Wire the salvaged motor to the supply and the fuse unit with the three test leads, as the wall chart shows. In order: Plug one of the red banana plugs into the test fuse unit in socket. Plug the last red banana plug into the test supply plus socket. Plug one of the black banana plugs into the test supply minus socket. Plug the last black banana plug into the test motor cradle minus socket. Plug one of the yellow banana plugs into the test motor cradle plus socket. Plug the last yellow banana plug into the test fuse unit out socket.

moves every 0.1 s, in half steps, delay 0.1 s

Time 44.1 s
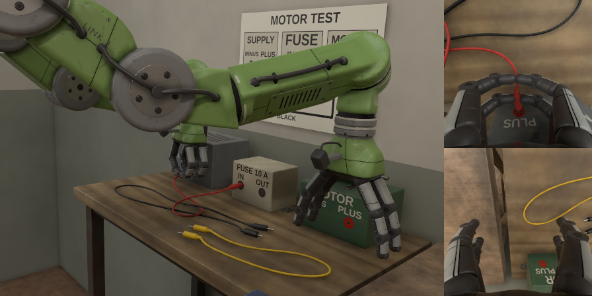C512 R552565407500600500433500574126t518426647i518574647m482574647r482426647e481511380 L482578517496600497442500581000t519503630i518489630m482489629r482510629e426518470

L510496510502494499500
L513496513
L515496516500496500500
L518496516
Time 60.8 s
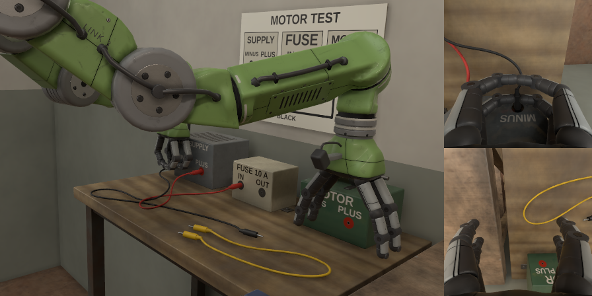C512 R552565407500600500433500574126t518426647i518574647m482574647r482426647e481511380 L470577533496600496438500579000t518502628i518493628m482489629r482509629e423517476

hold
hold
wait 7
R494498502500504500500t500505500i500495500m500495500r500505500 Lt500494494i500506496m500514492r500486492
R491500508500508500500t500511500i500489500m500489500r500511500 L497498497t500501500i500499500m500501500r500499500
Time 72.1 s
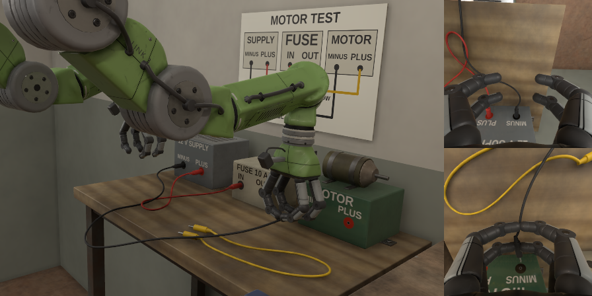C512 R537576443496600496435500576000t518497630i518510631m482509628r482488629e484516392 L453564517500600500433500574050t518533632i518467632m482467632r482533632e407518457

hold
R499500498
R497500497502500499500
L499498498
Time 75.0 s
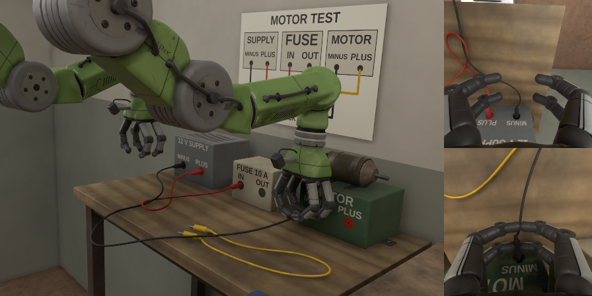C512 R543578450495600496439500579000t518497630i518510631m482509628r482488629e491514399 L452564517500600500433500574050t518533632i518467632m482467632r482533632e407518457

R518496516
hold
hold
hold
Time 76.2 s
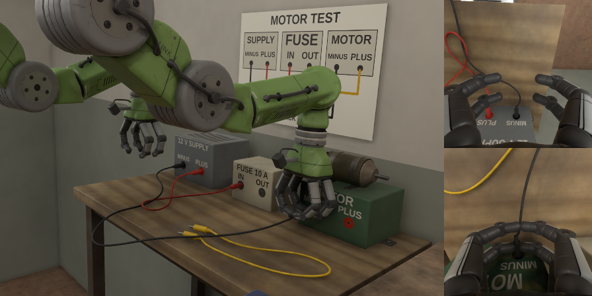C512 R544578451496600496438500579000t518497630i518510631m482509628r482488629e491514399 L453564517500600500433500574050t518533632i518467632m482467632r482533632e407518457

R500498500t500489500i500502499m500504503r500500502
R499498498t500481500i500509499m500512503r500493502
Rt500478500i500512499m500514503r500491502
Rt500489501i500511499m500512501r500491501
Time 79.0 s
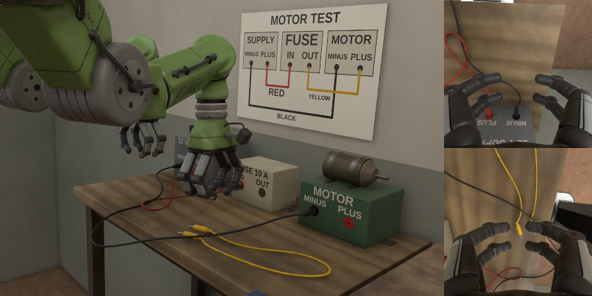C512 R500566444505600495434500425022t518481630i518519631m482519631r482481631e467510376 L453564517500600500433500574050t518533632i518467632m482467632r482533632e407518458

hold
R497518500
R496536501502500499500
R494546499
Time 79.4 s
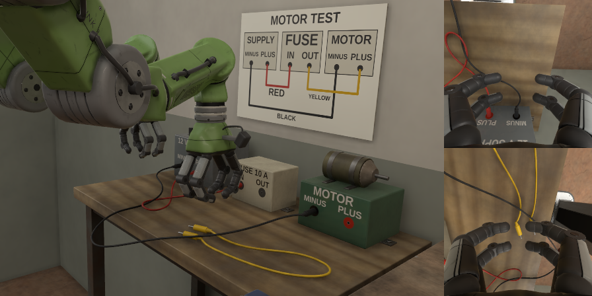C512 R499569444505600495433499426022t518481630i518519631m482519631r482481631e467511376 L452564517500600500433500574050t518533632i518467632m482467632r482533632e407518457

R496544501
R494544499
R496542501
R496536498
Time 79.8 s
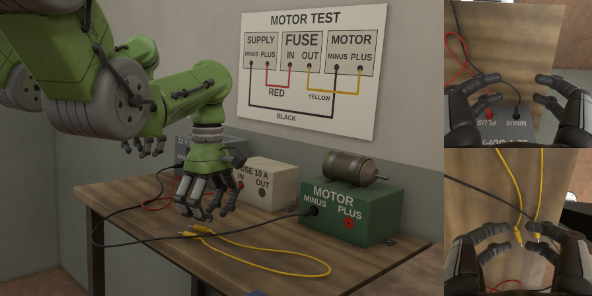C512 R499578444505600495433500425022t518481630i518519631m482519631r482481631e466514376 L453564517500600500433500574050t518533632i518467632m482467632r482533632e407518457

R499526498
R503520503
R506516508
R509510508
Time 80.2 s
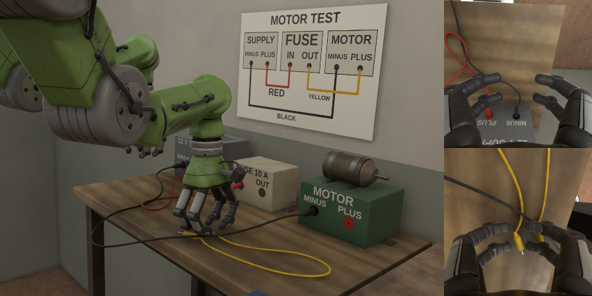C512 R499584445505600496433500425022t518481630i518519631m482519631r482481631e467516377 L452564517500600500433500574050t518533632i518467632m482467632r482533632e407518457

R507508505
R505508503
R503510500
hold
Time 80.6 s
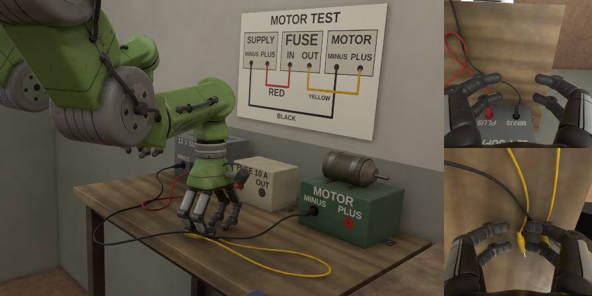C512 R500585447505600496433500426022t518481630i518519631m482519630r482481631e468517379 L452564517500600500433500574050t518533632i518467632m482467632r482533632e407518457

hold
Rm500501501
hold
hold
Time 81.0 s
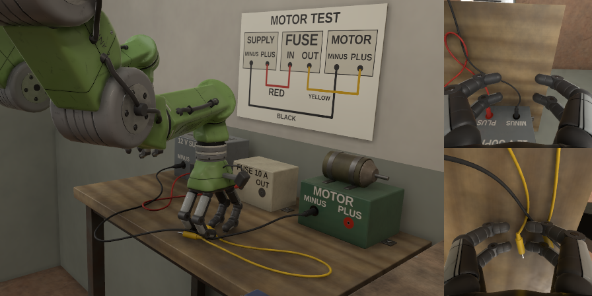C512 R501586447505600496433500426022t518481630i518519631m482518630r482481630e468517379 L452564517500600500433500574050t518533632i518467632m482467632r482533632e407518457

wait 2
Rt500503501i500497500m500498501r500502501
Rt500505500i500495500m500496500r500505500
Ri500495500m500495500
Rt500504500i500495500m500495500r500505500
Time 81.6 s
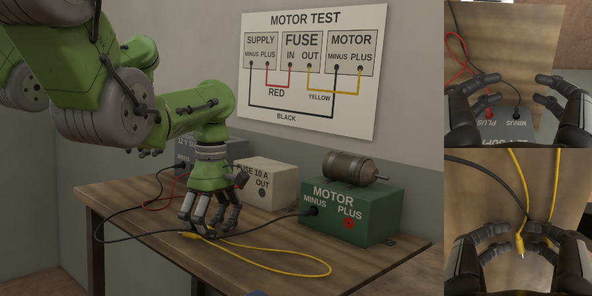C512 R501586447505600496433500426017t518483631i518517631m482517630r482483630e468517379 L452564517500600500433500574050t518533632i518467632m482467632r482533632e407518457

Rt500503500i500495500m500495500r500505500
Rt500503500i500495500m500496501
Rt500503500i500495500m500501501r500499501
Rt500504500i500495500m500501500r500499500
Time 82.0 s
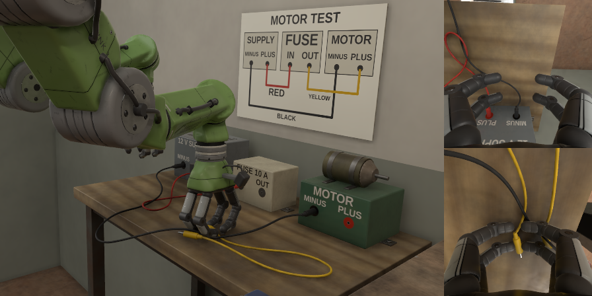C512 R501586447505600496433500426007t518488631i518511631m482512631r482487631e467517378 L452564517500600500433500574050t518533632i518467632m482467632r482533632e407518457

Rt500504500i500494500
Rt500504500i500494499
Rt500504500i500494499
Rt500504500i500493499
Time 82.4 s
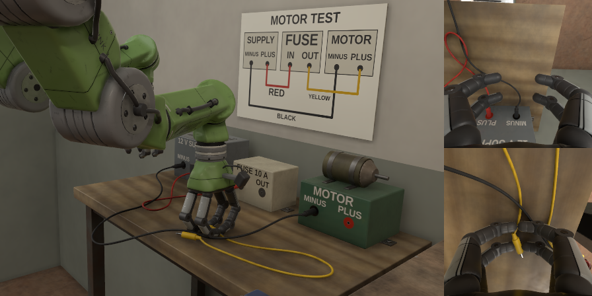C512 R501586447505600496433500425000t518492631i518507632m482513630r482486630e467517378 L453564517500600500433500574050t518533632i518467632m482467632r482533632e407518457

Rt500502499i500498498
Rt500507494i500487491m500489495r500511495
Rt500514488i500478482m500479487r500521487
Rt500519484i500471474m500473480r500527480
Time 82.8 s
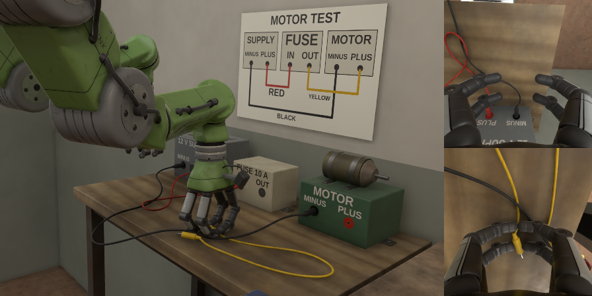C512 R501586447505600496433500426000t518493631i518507632m482513630r482487630e467517378 L452564517500600500433500574050t518533632i518467632m482467632r482533632e407518457

Ri500471475m500475481
Rm500476482r500525481
Rm500476483
hold
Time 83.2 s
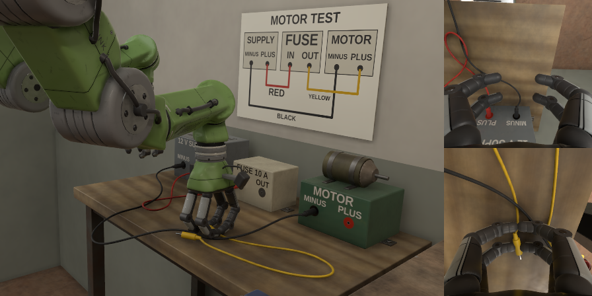C512 R500586447505600496433500426000t518493631i518506631m482510628r482489629e467517378 L453564517500600500433500574050t518533632i518467632m482467632r482533632e407518457

hold
hold
hold
Ri500489496
Ri500487491
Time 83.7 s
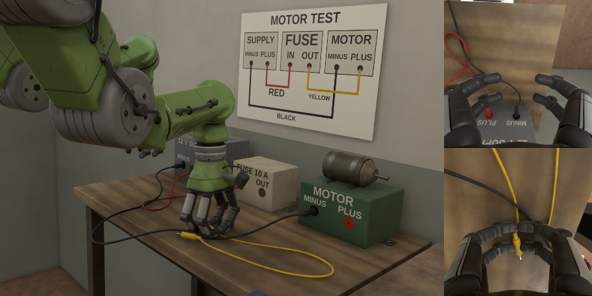C512 R501586447505600496433500425000t518493631i518506631m482510628r482488629e467517378 L453564517500600500433500574050t518533632i518467632m482467632r482533632e407518457

Ri500487491
Ri500487491
hold
Ri500487492
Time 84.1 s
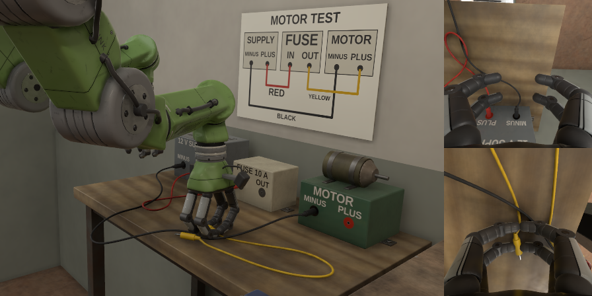C512 R501586447505600496433500425000t518497631i518510631m482510628r482489629e467517378 L453564517500600500433500574050t518533632i518467632m482467632r482533632e407518457

hold
Ri500487492
hold
hold
R500488497
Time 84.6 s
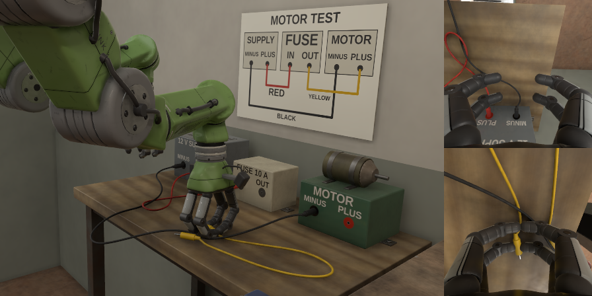C512 R501586447505600496433500425000t518498630i518511631m482510628r482489629e467517378 L452564517500600500433500574050t518533632i518467632m482467632r482533632e407518457

R502474496
R505456493500510500500
R510442490500522500500
R522434482500538500500
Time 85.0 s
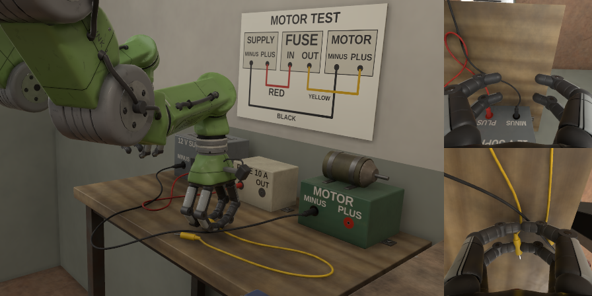C512 R501579446505600496430501429000t518498630i518512631m482510628r482489629e467515378 L453564517500600500433500574050t518533632i518467632m482467632r482533632e407518457

R536434471500550500500
R552452463500558500500
R564472458500562500500
R569488455498564501500
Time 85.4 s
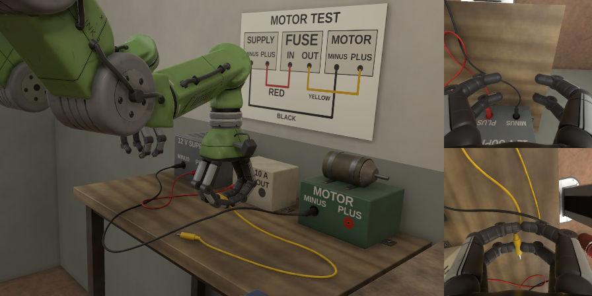C512 R508569441504600495412501453000t518498630i518512631m482510628r482489629e467513377 L452564517500600500433500574050t518533632i518467632m482467632r482533632e407518457

R567496456498566501500
R566500457500568500500
R564500458499568498500
R563498460499566498500
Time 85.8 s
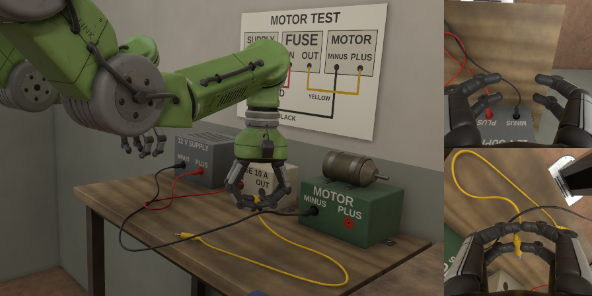C512 R522567432500600495400500499000t518498630i518512631m482510628r482489629e470513379 L453564517500600500433500574050t518533632i518467632m482467632r482533632e407518457

R565498463499564498500
R569506470500562500500
R575514481502560499500
R570526497500554497500
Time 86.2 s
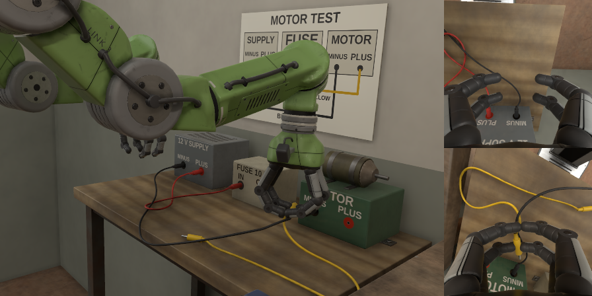C512 R536568425497600495410499544000t518498630i518512631m482510628r482489629e477514383 L452564517500600500433500574050t518533632i518467632m482467632r482533632e407518457

R560534513499546498500
R544534523499532498500
R530528525500520497500
R514518517
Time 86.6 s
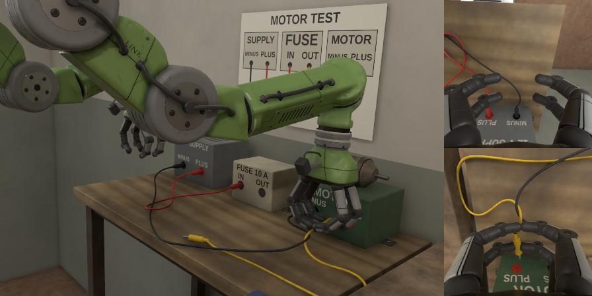C512 R549575427495600496430500572000t518498630i518512631m482510628r482489629e487516388 L453564517500600500433500574050t518533632i518467632m482467632r482533632e407518457

R505508509502502499500
R500502503502500499500
hold
hold
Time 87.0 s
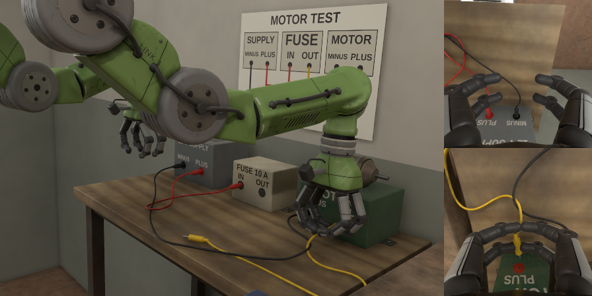C512 R552577430496600497433500574000t518498630i518512631m482510628r482489629e489517390 L452564517500600500433500574050t518533632i518467632m482467632r482533632e407518457

hold
hold
R504498505498508501500
R508498509495514504500
R510498512495518507500
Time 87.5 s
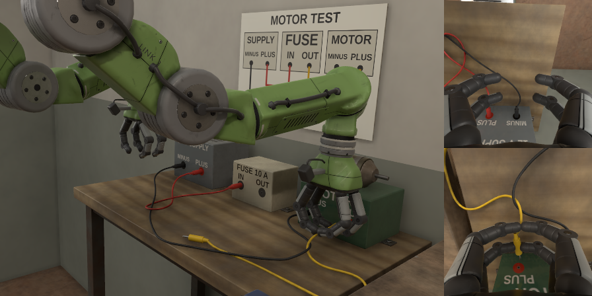C512 R552577430495600496436500577000t518498629i518512631m482510628r482489629e491516391 L453564517500600500433500574050t518533632i518467632m482467632r482533632e407518457

R508500514497516505500
R510498512497510503500
R510498510
R509498508
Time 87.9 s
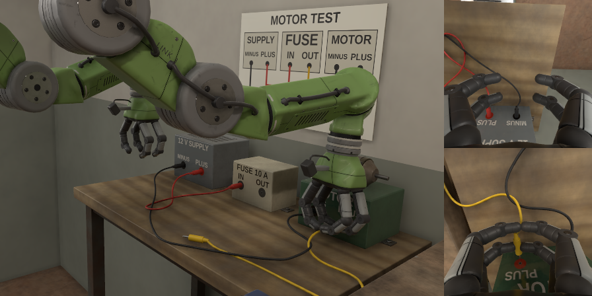C512 R554577433491599494443500582000t518498629i518512631m482510628r482489629e495515394 L453564517500600500433500574050t518533632i518467632m482467632r482533632e407518457

R508498507
R505500503
R505498503502498499500
hold
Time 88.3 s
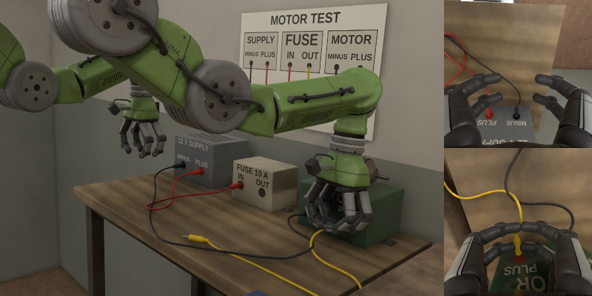C512 R556577435491599493443501582000t518498629i518512631m482510628r482489629e497514396 L453564517500600500433500574050t518533632i518467632m482467632r482533632e407518457

hold
hold
R503498503503496497500
R507498505503492495500
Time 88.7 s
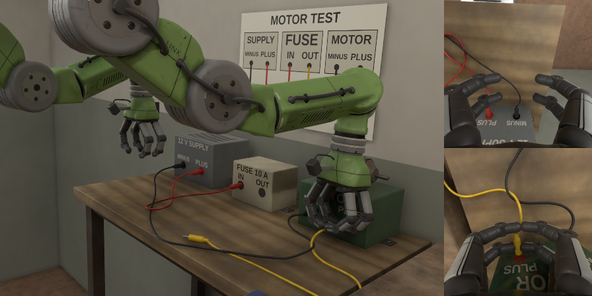C512 R556578435492600494442500581000t518498629i518512631m482510628r482489629e497514395 L453564517500600500433500574050t518533632i518467632m482467632r482533632e407518457

R511498507503488495500
R512496508503488495500
R512496508505490496500
R513496513
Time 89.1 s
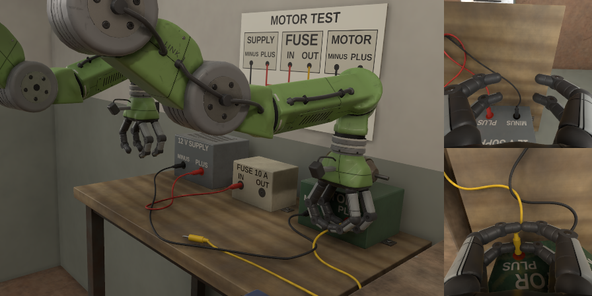C512 R558578435495600496437500577000t518498629i518512631m482509628r482489629e497514395 L452564517500600500433500574050t518533632i518467632m482467632r482533632e407518457

R515496516500496497500
R518496516
hold
hold
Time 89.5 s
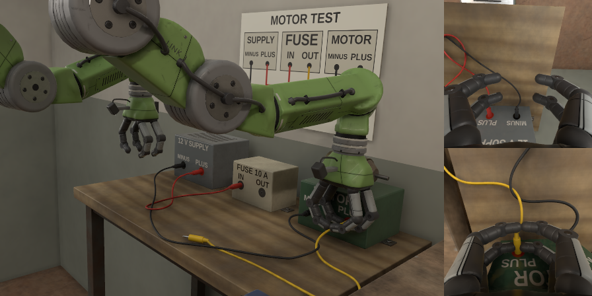C512 R559578436496600496435500576000t518499629i518512631m482509628r482489629e498514396 L452564517500600500433500574050t518533632i518467632m482467632r482533632e407518457

hold
hold
R508496507
R504496505
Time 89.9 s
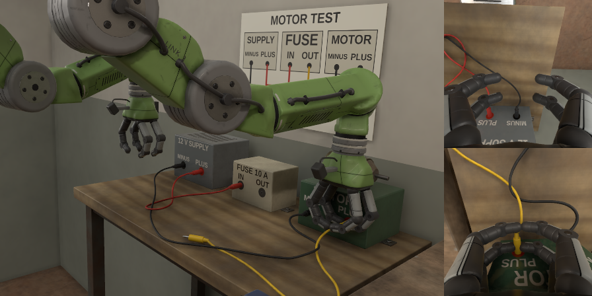C512 R559578436497600497435500576000t518499629i518512631m482509628r482489629e497514396 L452564517500600500433500574050t518533632i518467632m482467632r482533632e407518457

R503496503
R501496502
hold
R501496502
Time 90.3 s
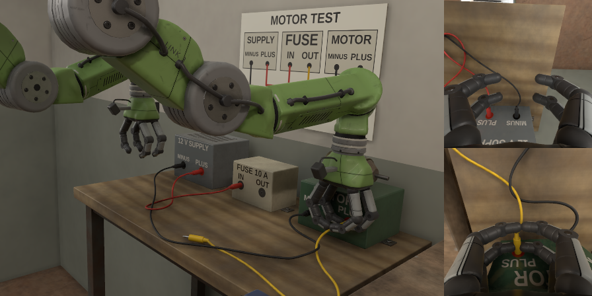C512 R559578436497600497435500576000t518499629i518512631m482509628r482489629e497514395 L453564517500600500433500574050t518533632i518467632m482467632r482533632e407518458

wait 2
Rt500487501i500501500m500504502r500498502
R498496501t500478501i500507500m500511503r500492502
R497498500t500476501i500509500m500514503r500490502
Rt500489501i500509500m500513502r500491501
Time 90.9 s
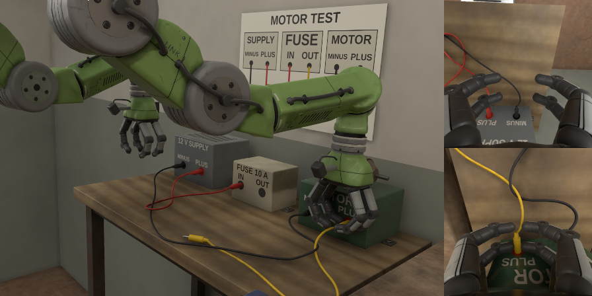C512 R559577436497600497435501576015t518484630i518515631m482515630r482484631e497514395 L452564517500600500433500574050t518533632i518467632m482467632r482533632e407518457

Rt500501500i500503500r500497500
R497496497r500501499
R491488492i500498500
R484478487m500498499
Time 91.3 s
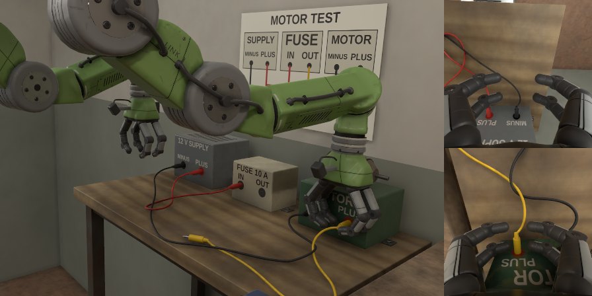C512 R558577436497600497435501576024t518480630i518520631m482525632r482480631e496514395 L453564517500600500433500574050t518533632i518467632m482467632r482533632e407518457

R472466479500494500500m500495499
R460456473501482502500m500495499
R445456470500464503500
R435462473498446501500m500498500
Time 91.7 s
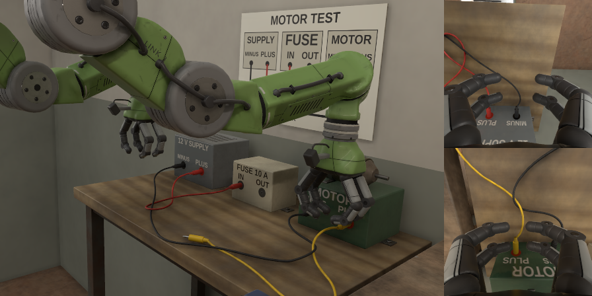C512 R552570432497600497428500570022t518481630i518519631m482521631r482480630e491515392 L453564517500600500433500574050t518533632i518467632m482467632r482533632e407518457

R429478483498434501500
R430490493498428501500
R432496498497426503500
R434498502497426503500
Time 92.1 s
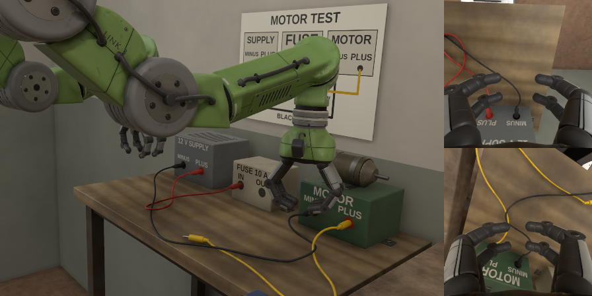C512 R538566429499600495404501529022t518481630i518519631m482519631r482480630e480514385 L452564517500600500433500574050t518533632i518467632m482467632r482533632e407518457

R437500502498426501500
R436502503498426501500
R436500503500426500500
R435500506500426500500
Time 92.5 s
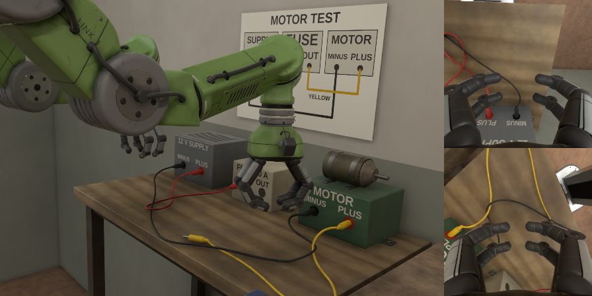C512 R525566430502600494403500476022t518481630i518519631m482519631r482480630e471513380 L453564517500600500433500574050t518533632i518467632m482467632r482533632e407518457

R432500508498428501500
R428500509498430501500
R428500509500436500500e477488465
R432500508501444502500e484486467 Le500498500
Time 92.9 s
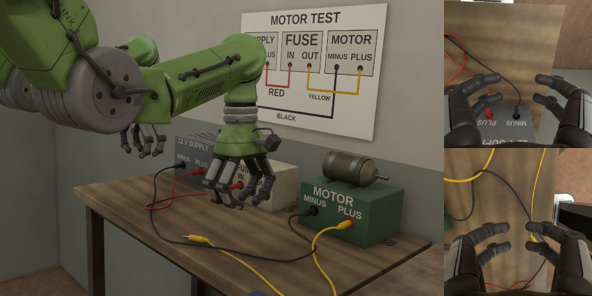C512 R511566431505600495427500431022t518481630i518519631m482519631r482480630e465511373 L453564517500600500433500574050t518533632i518467632m482467632r482533632e407518457

R441500507501460502500
R453500505501474502500
R468500502
R484500500500496500500
